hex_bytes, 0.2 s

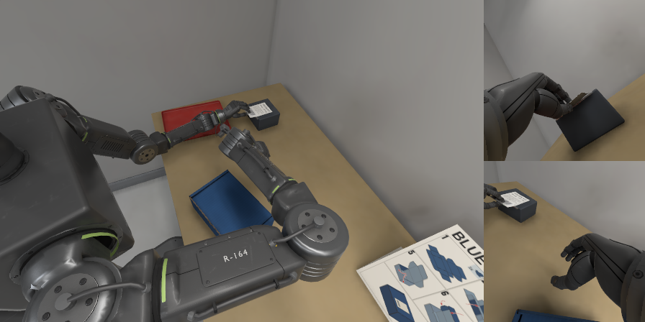R 49 592 446, -16 97 20, 89 5 45, 40, tips 13 13 104, 17 66 105, 4 66 105, -10 67 102, -23 68 92. L 42 668 755, 78 50 38, -45 87 -22, 0, tips 13 -34 104, 18 -45 105, 3 -44 105, -11 -43 102, -23 -41 92. Base. Camera 1571, 2 81 58, 100 -2 0

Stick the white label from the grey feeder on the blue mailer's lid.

8017F07F880080080080E8008008008008008008008008008008008008008008007FA77E781800800800FFF800800800800800800800800800800800800800800800800800800
